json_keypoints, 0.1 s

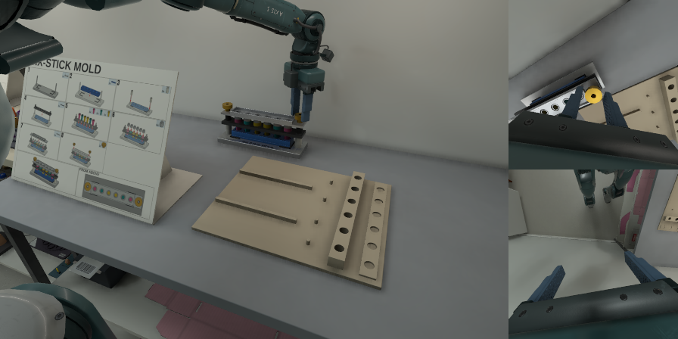R 317 -153 492, 0 0 -100, 0 100 0, 110. L 302 718 114, 0 0 -100, 51 -86 0, 38. Base. Camera 246 -42 425, -7 84 -54, 100 8 0
{"right": {"points": [316.9, -153.6, 612.3, 316.8, -218.4, 492.2, 316.8, -88.4, 492.4]}, "left": {"points": [301.9, 717.3, 233.8, 316.6, 692.8, 113.7, 287.3, 742.6, 113.8]}, "base": [0.0, 0.0, 0.000]}

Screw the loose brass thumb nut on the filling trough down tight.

{"left": {"points": [301.9, 717.2, 233.7, 311.0, 701.6, 113.6, 292.9, 733.6, 113.7]}, "base": [0.1, 0.1, 0.000]}
